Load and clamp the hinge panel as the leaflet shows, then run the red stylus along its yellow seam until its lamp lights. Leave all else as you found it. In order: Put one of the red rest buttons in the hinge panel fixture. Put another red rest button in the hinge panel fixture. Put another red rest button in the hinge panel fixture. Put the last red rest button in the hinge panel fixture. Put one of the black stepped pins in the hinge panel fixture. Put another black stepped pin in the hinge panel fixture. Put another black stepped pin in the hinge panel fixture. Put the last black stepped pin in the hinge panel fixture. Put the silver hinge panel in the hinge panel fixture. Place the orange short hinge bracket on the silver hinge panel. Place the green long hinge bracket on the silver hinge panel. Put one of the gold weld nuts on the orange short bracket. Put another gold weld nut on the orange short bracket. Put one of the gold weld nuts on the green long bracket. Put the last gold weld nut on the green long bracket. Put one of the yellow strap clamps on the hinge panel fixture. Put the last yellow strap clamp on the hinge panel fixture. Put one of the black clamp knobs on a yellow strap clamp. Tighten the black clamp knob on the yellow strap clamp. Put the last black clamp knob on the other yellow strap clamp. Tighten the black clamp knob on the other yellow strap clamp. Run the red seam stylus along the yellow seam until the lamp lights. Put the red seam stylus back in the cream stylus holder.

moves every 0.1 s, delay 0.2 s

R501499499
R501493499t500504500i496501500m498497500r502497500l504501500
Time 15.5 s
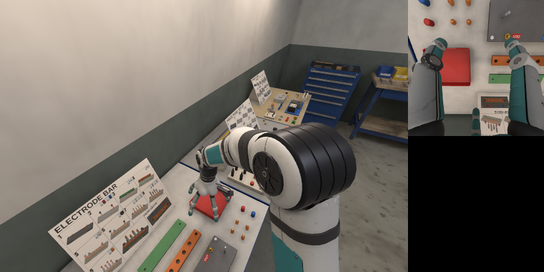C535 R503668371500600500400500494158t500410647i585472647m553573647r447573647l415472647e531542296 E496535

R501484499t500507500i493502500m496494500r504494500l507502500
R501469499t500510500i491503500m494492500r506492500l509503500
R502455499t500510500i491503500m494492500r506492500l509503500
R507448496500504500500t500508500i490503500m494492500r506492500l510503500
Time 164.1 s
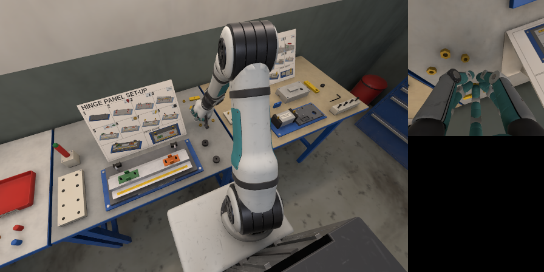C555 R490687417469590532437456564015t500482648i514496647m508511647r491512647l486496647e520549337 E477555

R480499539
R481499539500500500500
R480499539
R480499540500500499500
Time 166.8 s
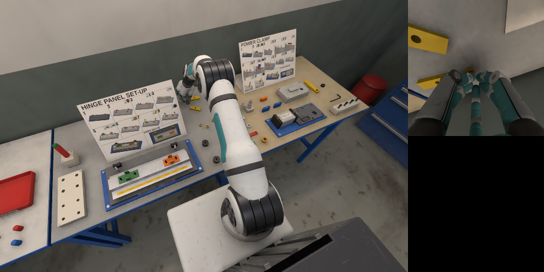C555 R465696460472592529436460565013t500485647i514496647m508511647r491512647l486496647e507583358 E477555

R501503499
R501502498
R501501492t500496502
R502501485t500495503
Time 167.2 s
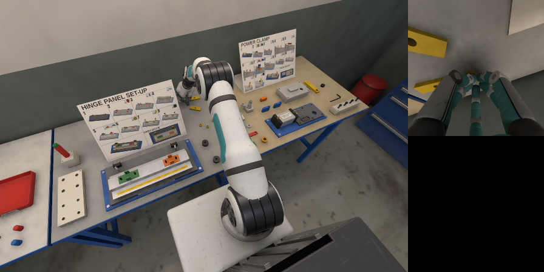C555 R465698460472591529436460565011t500488645i514496647m508511647r491512647l486496647e507585359 E477555

R502501480t500494503
R503501478t500493504
R505501477
R507501477t500492504
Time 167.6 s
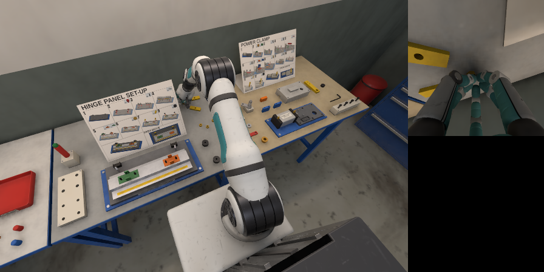C555 R465698455472591529436459565011t500489645i514496647m508511647r491512647l486496647e507581358 E477555

R509501477t500492504
R510502478t500491504
R510502478
R510502478t500490504
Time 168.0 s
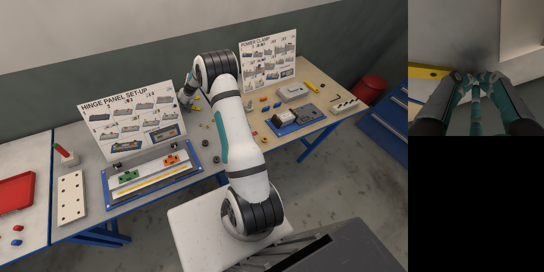C555 R468697446472591530436459565011t500488646i514496647m508511647r491512647l486496647e508574354 E477555

R511502478t500490504
R512502479t500489505
R514502481
R516502482t500489505
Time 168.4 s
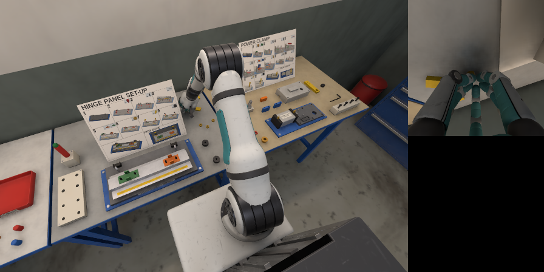C555 R472697438472591530436459565012t500487645i514496647m508511647r491512647l486496647e509568351 E477555

R518502485t500489505
R520503488t500489505
R522503491t500488505
R523503494
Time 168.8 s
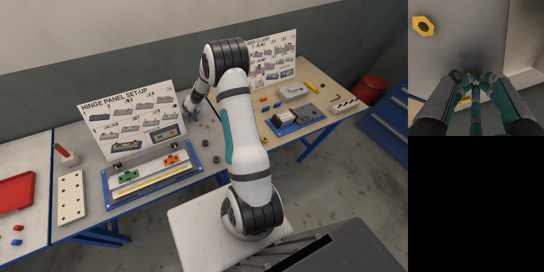C555 R478697432472591530436459565012t500486646i514496647m508511647r491512647l486496647e512563349 E477555

R524503496
R523503497t500487505
R522503498
R518503498
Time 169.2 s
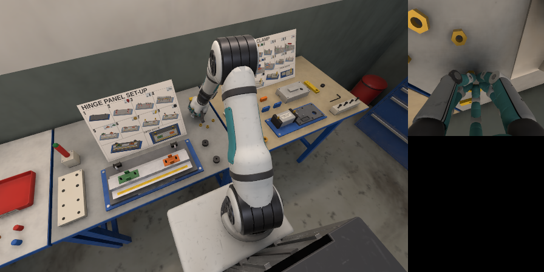C555 R487697430472591529436459565012t500487646i514496647m508511647r491512647l486496647e517562348 E477555

R512503498t500487505
R505502498t500486505
R502496499
R502490498
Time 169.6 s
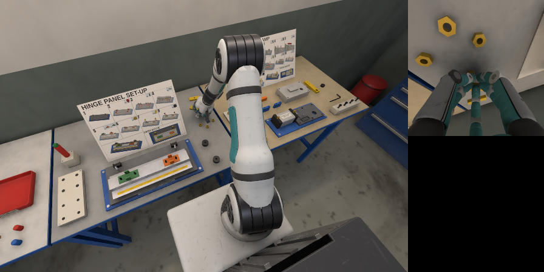C555 R493697430472591529436459565013t500486646i514496647m508511647r491512647l486496647e520561348 E477555

R506487493497498496500
R510486488493496492500t500497502
R513488485491494489500t500509498
R515492484490493488500t500511496
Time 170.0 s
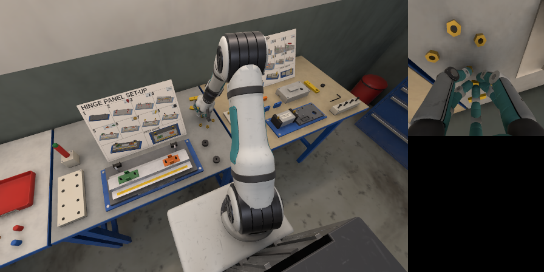C555 R494693428475593526433464565021t500473651i514496647m508511647r491512647l486496647e520559346 E477555

R515494483489493487500t500510496
R515495483489494487500
R514495486490495489500
R511496489492496492500
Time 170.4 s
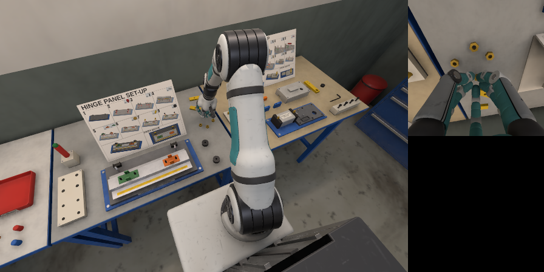C555 R500691421490599510423486562014t500484647i514496647m508511647r491512647l486496647e519556344 E477555

R506497493495497495500
hold
R501499499
hold
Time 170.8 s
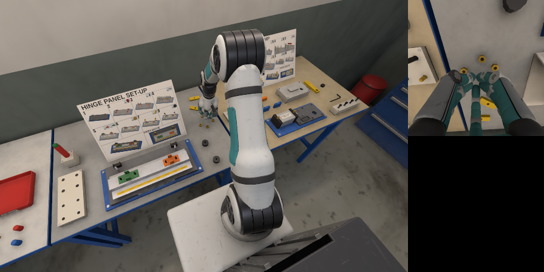C555 R504689417500600500419500558013t500485647i514496647m508511647r491512647l486496647e518557344 E477555

Ri501499500m501501500r500501500l499499500
Rt500489504i513496505m507509504r494509504l487496505
Rt500469507i545485508m521529507r479529507l455485508
Rt500446505i580474494m532544505r468543505l420474494
Rt500447499i576475484m532544499r469543499l424475484
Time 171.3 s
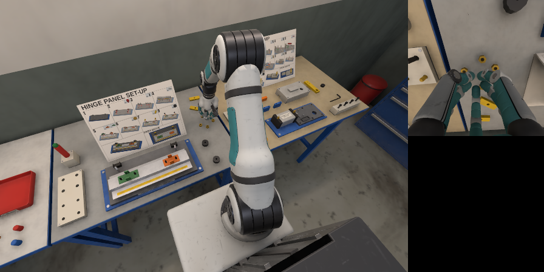C555 R504689417500600500419500558025t500479649i521493650m512516649r488516649l479493650e518557344 E477555

Rt500463495i552483479m525535493r478530496l448483479
Rt500477494m515521493r487519495
Rt500487496i510497492m508512495r490513495l490497492
Rt500492497i509497492r494508496l491497492
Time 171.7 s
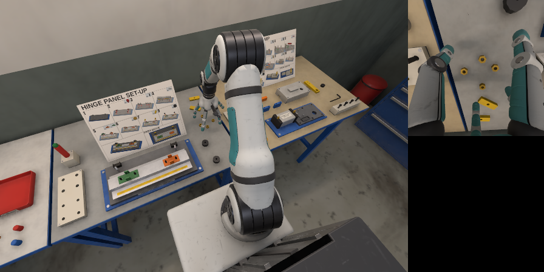C555 R504689417500600500419500558142t500420650i602467638m547565650r455562651l398467638e518557344 E477555

Rt500496498
Rt500502499m500499500r500501499
R500500498500497500500t500506500m497496500r503497500
R499500498500495500500t500509500m495493500r505494500
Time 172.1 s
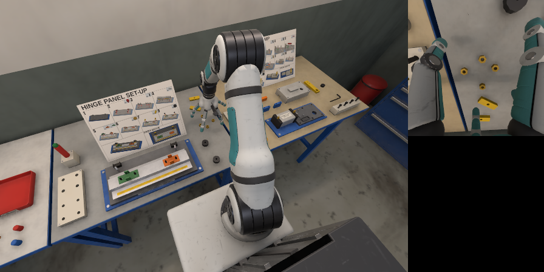C555 R504689417500600500419500558158t500410647i611464630m552573647r448572647l388464630e518557344 E477555

R499500498500493500500t500510500m494492500r506492500
R499500498500492500500t500510500m494492500r506492500
R499500498500491500500t500507500m494492500r506492500
R498500498500490500500t500505500m494491500r506492500
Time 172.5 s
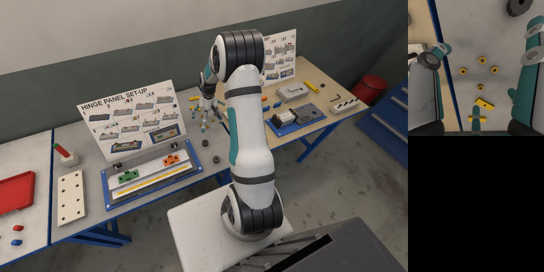C555 R504690417500600500414500551142t500421647i612463629m546564647r454564647l387463629e518557344 E477555

R498500498500489500500t500505500m494491500r506492500
R498500498500488500500t500506500m494491500r506492500
R498500498500487501500t500507500m494491500r506492500
R498500498500487501500t500508500m493491500r506491500
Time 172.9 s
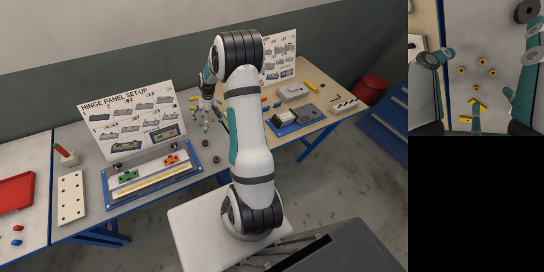C555 R503690416500600500407501537120t500429647i612463629m539554647r461555647l387463629e517557344 E477555

R498500498500488500500t500508500m493491500r506491500
R498500498500488500500t500508500m493491500r506491500
R498501497500487500500t500508500m493491499r506491500
R498501497500487500500t500508500m493491495r507491497
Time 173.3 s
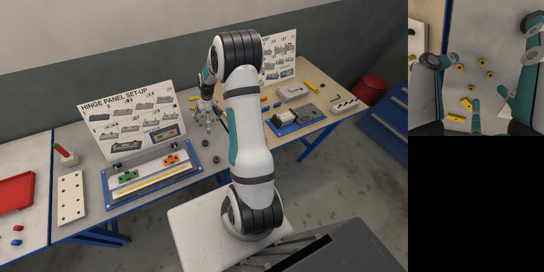C555 R502690416500600499402500519097t500439647i612463629m531543647r468544647l387463629e517557344 E477555

R498500498500488500500t500509500m493491491r507490493
R498500498500488500500t500510500m494491489r507490489
R498500498501487500500t500510497m494492490r506491488
R498500498501487500500t500511493m494492494r506492492
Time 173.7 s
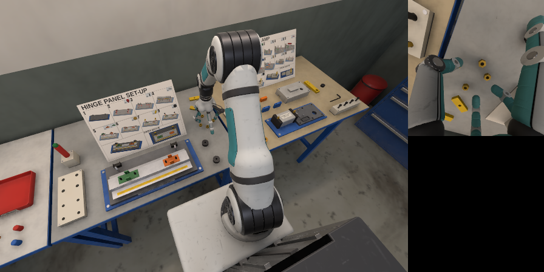C555 R501691415500600499400500500070t500449647i612463629m522531640r477532642l387463629e516557344 E477555

R498500498500488501500t500511489m494491497r506492496
R498500497500488501500t500510489m497495499r505493499
R498500497500487500500t500510493m497496500r502497500
R498500498500487500500t500509497r502498500
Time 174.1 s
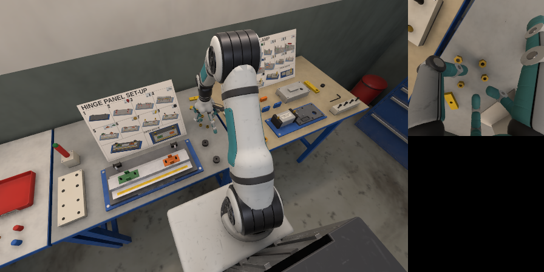C555 R499692414500600500402500482044t500464638i612463629m515521633r484522633l387463629e516557344 E477555

R498501498500488500500t500508499m499499500
R498501498500488500500t500495502m499499499r501499499
R498500497500487500500t500497499i498501502m498497498r502497498l502501503
R498500497500487500500t500503499i501500500m500500501r500499500l499500500
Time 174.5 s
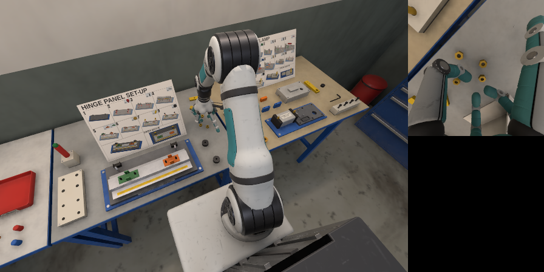C555 R498692414500600500407500463032t500475633i612463629m514519633r486519633l387463629e515557344 E477555

R499500498500488500500m501501501r500500501
R499500498500488500500m501501501
R498500498500488500500t500502500
R498500498500487500500
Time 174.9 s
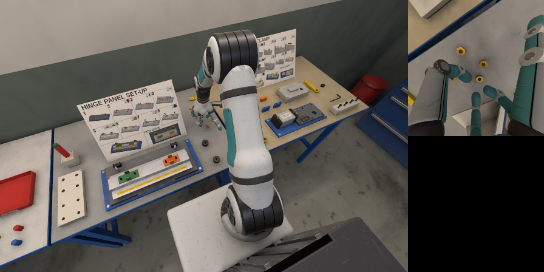C555 R497692413500600500416500446030t500476633i613463629m513518633r487518632l387464629e514557343 E477555

R498501498500487500500
R498501498500488501500
R498500497500488501500
R498500497500487500500
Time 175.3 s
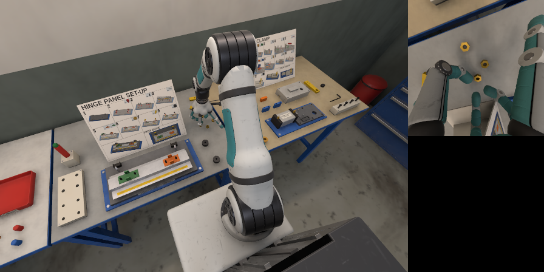C555 R496693412500600500427500431030t500477633i613463629m513518633r487518633l388464630e514557343 E477555

R498500498500487500500
R498500498500487500500
R498500498500489500500
R498500498500490500500
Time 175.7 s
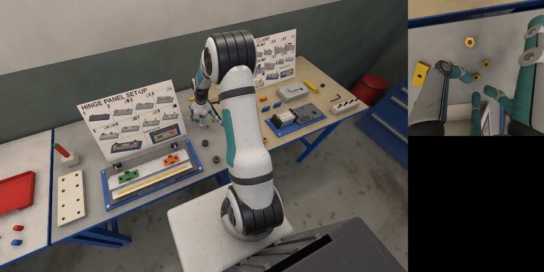C555 R495693411500600499442500419030t500477633i613463629m513518633r487518633l388464630e513557343 E477555

R499500498500491500500
R499500499501492500500
R499500499501492501500
R500499498500493501500
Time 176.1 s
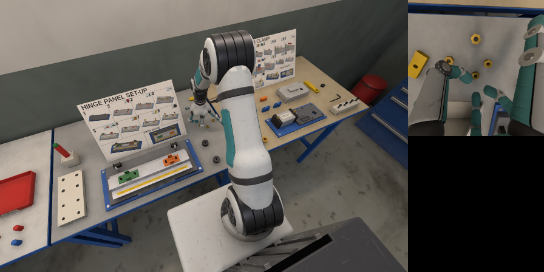C555 R494694411501600499454500411030t500477633i613463629m513518633r487518633l388464630e513557343 E477555

R501499498
hold
hold
R501505500
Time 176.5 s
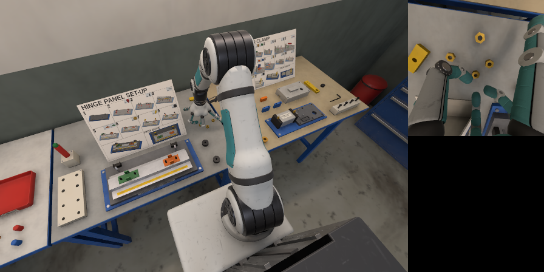C555 R494694411500600500461500408030t500477633i613463629m513518633r487518633l388464630e513557343 E477555

R501511500
R501518500
R501521500t500502500m499498500r501498500
R501518500t500505500m497496500r503496500
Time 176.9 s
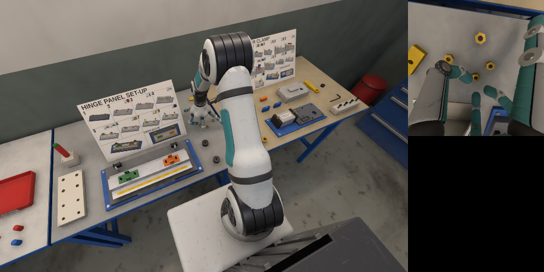C555 R494697411500600500461500408030t500477633i613463629m513518633r487518633l388464630e512558344 E477555

R501511500m497496500r503496500
R501505499t500505500m497496500r503496500
R501501499t500505500m497496500r503496500
Rt500505500m497496500r503496500
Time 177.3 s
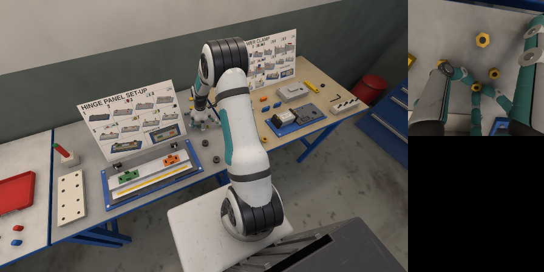C555 R494704411500600500461500408021t500481633i613463629m511515633r489515633l388464630e511563348 E477555

Rt500499500m497496500r501498500
Rt500501498i499500501m499499498r501499498l499500499
Rt500504497i496501504m498498497r502497497l502500502
Ri494502505m499499498l505501504
Rt500503499i493502506r501498499l505502505
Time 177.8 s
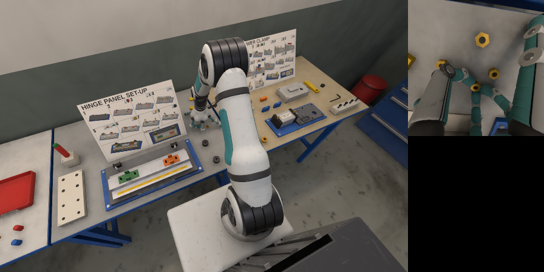C555 R494704411500600500461500408015t500483633i613463629m509512633r491512633l388464630e511563348 E477555

R501498499t500502499
R501495499i494502505l504501503
R501491499i495502504m500499499l502501502
R500484498500501499500
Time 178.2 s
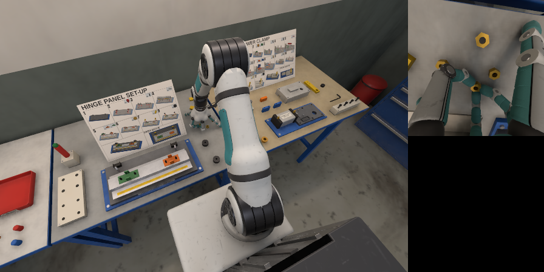C555 R494704411500600500461500408015t500484633i608465634m509512632r491513633l392465634e511563348 E477555

R499476496500503499500
R495465490500508500500
R491459482500515500500
R486460474500522500500i499500501
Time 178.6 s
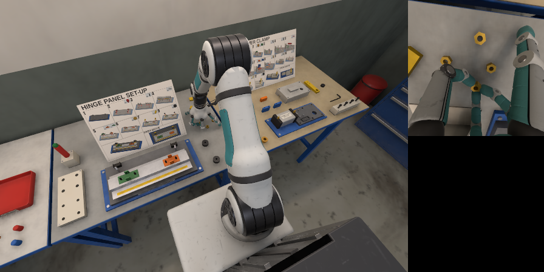C555 R494698410501600500459500409015t500484633i603467638m509512632r491513633l395466637e512559345 E477555

R482465468500527500500t500503498i498500501m499498499l501500500
R480469465499530500500i498500501r501497498l501500501
R480472463499531500500i499500500l502500501
R480477463499531500500i497501502
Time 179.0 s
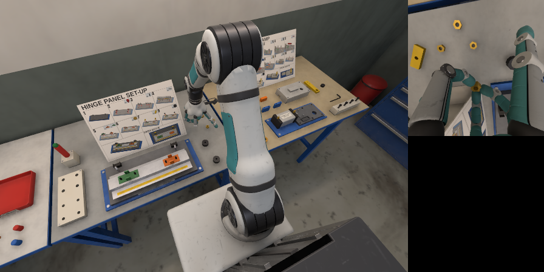C555 R488682400500600501434501425015t500484633i602467638m509512632r491513633l395466637e512547332 E477555

R481483463500531500500i496502503
R481491464500531501500i495502503l498499498
R480497464499531501500
R480501464499531500500
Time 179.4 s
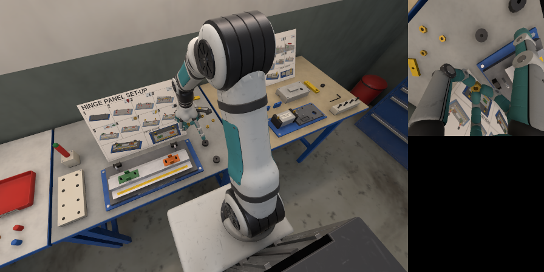C555 R479672385501600500407501463015t500484632i599468640m509512632r491512632l401468641e511539318 E477555

R480502464499531500500t500504497i498501501l496499497
R481502463500531501500
R482501463500531501500
R481501464500531500500
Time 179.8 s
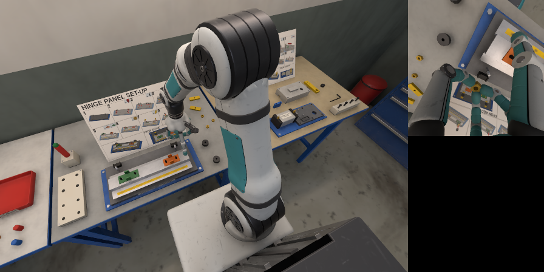C555 R470672369501600500400501508015t500485632i595469642m509512632r491513632l402468641e510536311 E477555

R481502465499531500500
R481505466499530501500
R484508468500528501500
R489512477500520501500
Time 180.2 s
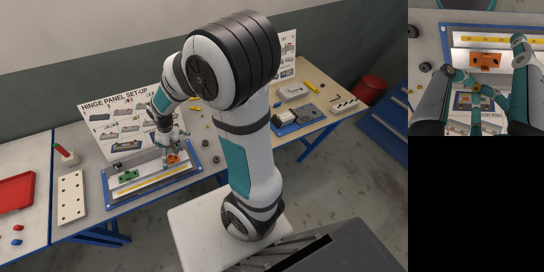C555 R461673354501600500414500551014t500485632i594470643m509512632r491513632l402468641e508534304 E477555

R494513487499511501500
R499509495
R501502499500501500500
R502499500500500500500
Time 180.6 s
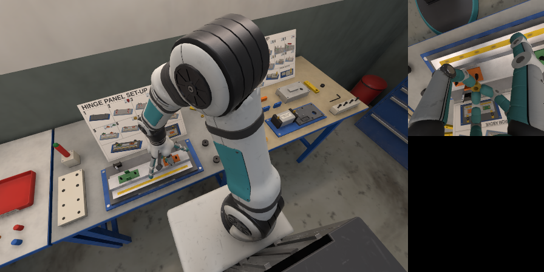C555 R456678344500600500433500574014t500485632i594470643m509512632r491513632l402468641e504535303 E477555

R501499499
hold
hold
R501503500
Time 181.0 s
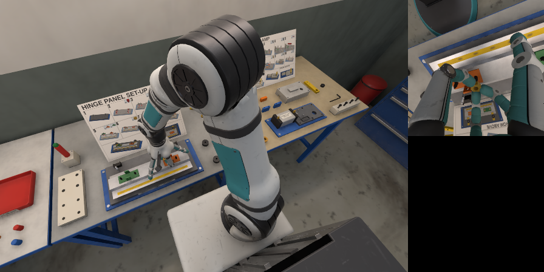C555 R456679344500600500434500575014t500485632i594470643m509512632r491513632l402468641e503535303 E477555

R501507500
R501509499
R501509499
R502510499
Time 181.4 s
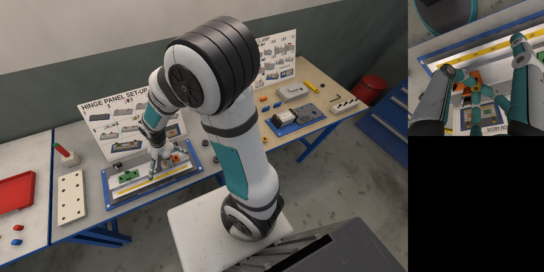C555 R456681344500600500434500575014t500485632i594470643m509512632r491513632l402468641e502536304 E477555

R502509500
R501505500
hold
R502501499500500501500
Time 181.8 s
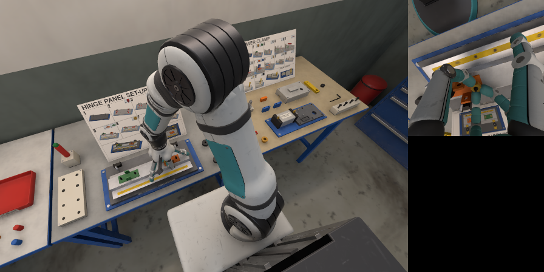C555 R456685344500600500434500575014t500485632i594470643m509512632r491513632l401468641e500538307 E477555

hold
Rt500502498m499499499l498500499
Rt500501500m500499500r500499500l499500499
R501501500t500499500m501500500r500501500l500499500
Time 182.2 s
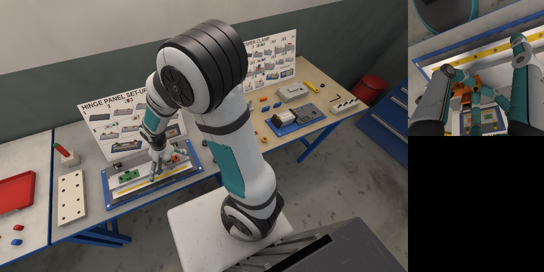C555 R456685344501600500434500575014t500485632i594470643m509512632r491513632l401468641e499538307 E477555

Rm501501500l500499500
Rr499501500l497499498
Rt500499500m501502500r499501500l499500500
Rt500497500m502503500r497503500l501501501
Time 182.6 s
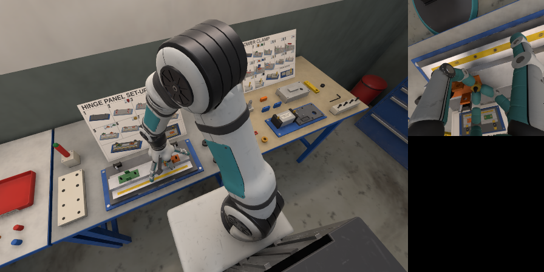C555 R455685344501600500434500575017t500483632i594470643m510513632r491513632l399466639e499538307 E477555

R502500499t500495500m502503500r496504500l504502503
Rr496504501
R501498500t500497500r497503501l505502503
R501491500t500500499
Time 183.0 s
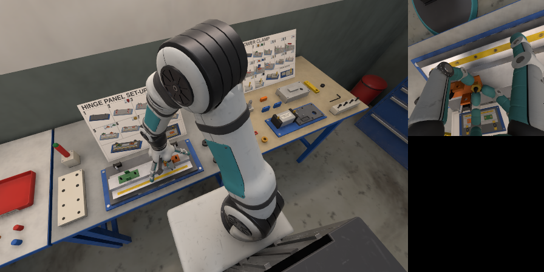C555 R456685344500600500434500575023t500480632i594470643m512515632r488516632l398467638e499538307 E477555

R503482500500501501500t500499500i504498497m502502500r499502500l503501502
R510473501500504501500i511496493r500501500l493498495
R518470504500509500500i513496491m501502500l488496491
R532479510500517500500i511496492
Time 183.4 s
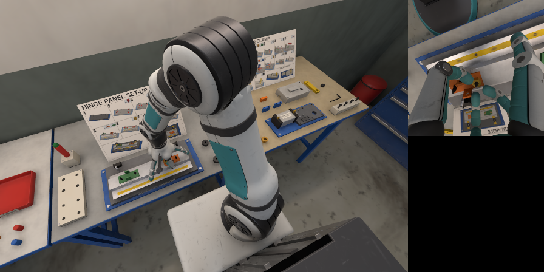C555 R457680344500600500435500576028t500478632i596469642m513517632r486519633l401468641e502536305 E477555

R544491515500524500500i509497493l492497493
R550499519500529500500i506498495
R549501522500531499500i504499497l497499497
R546502525500532499500
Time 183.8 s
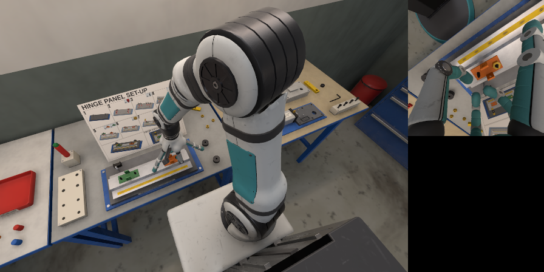C555 R471673349499600500459500591029t500478632i610464631m513518632r486519633l390464631e512532300 E477555

R543503527500533499500i502499498
R538506530500533499500l498500498
R534508532501533499500l497499497
R529510535501532499500
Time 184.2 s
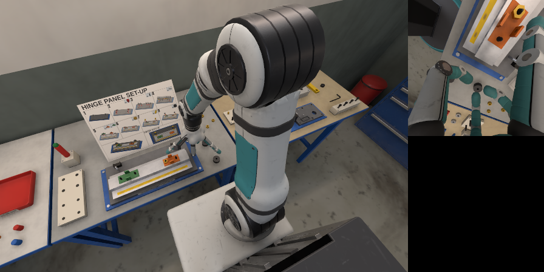C555 R490675360499600499506501600029t500478632i613463629m513518632r486519633l389464631e518532303 E477555

R524510537501532499500
R519510539501533499500
R515510540501533500500
R510511542501532500500
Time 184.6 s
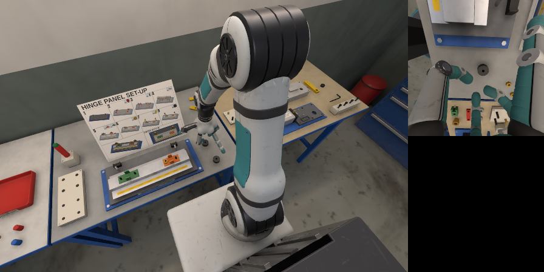C555 R501679375500600500552500586029t500478632i613463629m513518632r486519633l388464630e519535314 E477555

R506512544500532500500
R501513546500532499500
R497513548501532499500
R492513549501532500500
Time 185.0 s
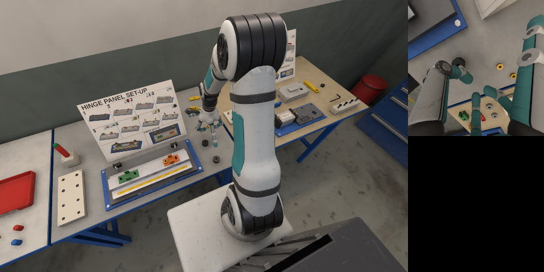C555 R504684394500600499586501551029t500478632i613463629m513518632r486519633l388463630e519543328 E477555

R489513550501531500500
R486513548501529500500
R484512544501526500500
R487509533501519500500
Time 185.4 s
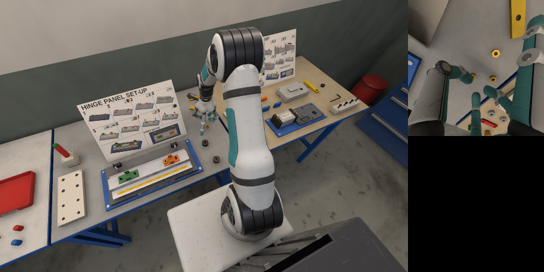C555 R500690415500600499600500507029t500478632i613463629m513518632r486519633l388463630e516555342 E477555

R491506521501512500500
R496502509
R499499503
R500499500501500500500
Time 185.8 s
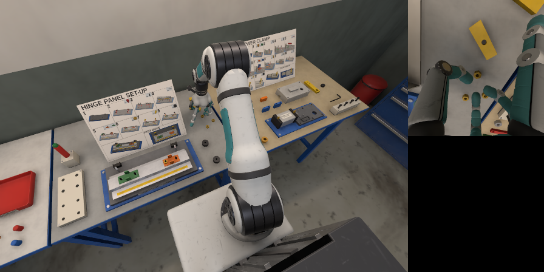C555 R495694427501600499598499482029t500478632i613463629m513518632r486519633l388463630e513566351 E477555

hold
hold
R502504499
R503511499500499501500
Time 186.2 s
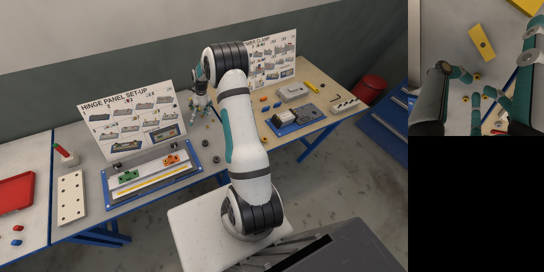C555 R495694428501600500598499482029t500478632i613463629m513518632r486519633l388463630e513567351 E477555

R504518499500498501500
R503520499t500501500m499499500r501499500l499500499
R502517499501499500500t500504500m497496500r503496500
R501511499
